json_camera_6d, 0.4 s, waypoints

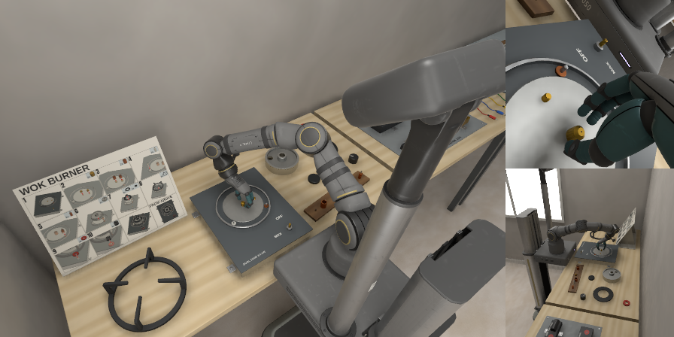R -32 111 1115, 1 71 70, 71 49 -50, 28, tips 13 19 105, 20 59 105, 6 60 105. Base. Camera 938, -1 -71 -71
{"arm": {"position": [-0.032, 0.111, 1.115], "rotation": [0.699, -0.507, 0.504, 0.715, 0.489, -0.499], "gripper": 0.028, "thumb": [0.013, 0.019, 0.105], "index": [0.020, 0.059, 0.105], "middle": [0.006, 0.060, 0.105]}, "base": [0.000, 0.000, 0.000]}

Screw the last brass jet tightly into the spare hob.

{"arm": {"position": [0.026, 0.096, 1.117], "rotation": [0.284, -0.678, 0.678, 0.959, 0.198, -0.203], "gripper": 0.028, "thumb": [0.013, 0.019, 0.105], "index": [0.020, 0.059, 0.105], "middle": [0.006, 0.060, 0.105]}, "base": [0.000, 0.000, 0.000]}
